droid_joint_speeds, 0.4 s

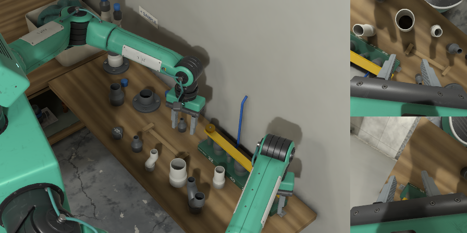R joints 51 22 -45 79 -136 114 163, 659 -207 922, -8 -12 -99, -79 61 -1, 52. L joints 74 37 -88 91 -94 82 -92, 596 162 922, -12 -11 -99, -57 82 -2, 52. Torso joints 707. Base. Camera 49 -854 2190, 31 61 -73, 89 -46 -1

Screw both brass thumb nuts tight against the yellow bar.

[0.18, 0.05, -0.32, 0.11, 0.29, 0.04, 0.10, 0.52, 0.02, 0.13, 0.04, 0.20, 0.10, 0.05, 0.25, 0.53, -0.002, 0.000, 0.000, 0.000]
